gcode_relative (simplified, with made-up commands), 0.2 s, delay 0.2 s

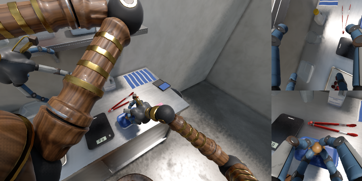R 492 162 130, 31 70 -64, 46 -71 -54, 26, tips 0 -22 179, 23 0 179, 1 24 179, -23 0 178. L 390 498 430, 62 9 -78, 20 -98 4, 195, tips 0 110 179, 110 0 179, 0 -110 179, -110 0 179. Camera 114 21 725, 68 18 -71, 26 -97 0

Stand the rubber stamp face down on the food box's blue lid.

T1 G91 G1 X0.0 Y0.0 Z0.0 A0.0 B0.0 C0.0 S32.3
T1 M100 (thumb) 0.0 -2.7 -0.4
T1 M100 (index) 3.7 -0.4 -0.2
T1 M100 (middle) 0.0 3.7 -0.6
T1 M100 (ring) -3.2 0.1 -0.2
